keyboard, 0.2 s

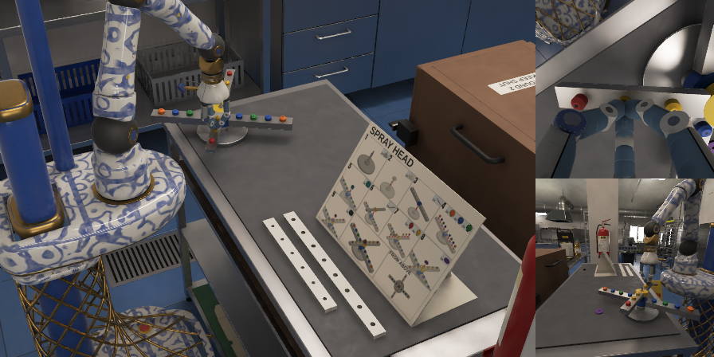R -158 1088 1672, -1 100 3, 60 -2 80, 0, tips 0 -7 147, 6 3 147, -6 3 148. Base. Camera 1206, 0 61 79, 100 0 0

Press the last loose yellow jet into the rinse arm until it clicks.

> f1 thumb 0 -1 0 index 1 0 0
